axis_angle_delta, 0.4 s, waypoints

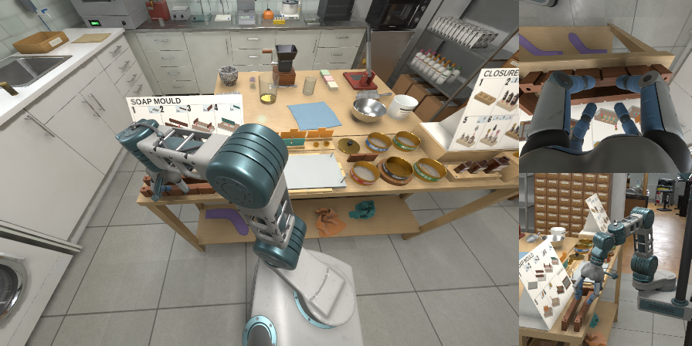R 316 519 88, 21 17 -96, 53 81 26, 54, tips 0 -37 158, 37 0 158, 0 37 158, -37 0 158. Base. Camera 13 174 605, 59 9 -80, 15 -99 0

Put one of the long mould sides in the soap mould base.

position: -0.1 -0.2 -4.9; gripper: 5.4; thumb: 0.0 0.0 0.0; index: 0.0 0.0 0.0; middle: 0.0 0.0 0.0; ring: 0.0 0.0 0.0
